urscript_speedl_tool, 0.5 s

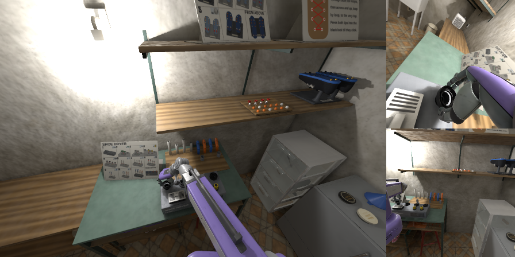R -175 791 451, 0 100 -1, -99 0 11, 53, tips 15 12 123, 24 79 123, 7 80 123, -8 31 77, -18 32 69. Base. Camera 922, 0 60 80, 100 0 0

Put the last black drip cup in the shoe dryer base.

speedl(in_tool([0.002, 0.002, 0.022, 0.00, 0.00, 0.00]), a=5)
rq_move(117)
set_thumb([0.000, 0.000, 0.000])
set_index([0.000, 0.000, 0.000])
set_middle([0.000, 0.000, 0.000])
set_ring([0.000, 0.000, 0.000])
set_little([0.000, 0.000, 0.000])
set_base([0.000, 0.000, 0.000])
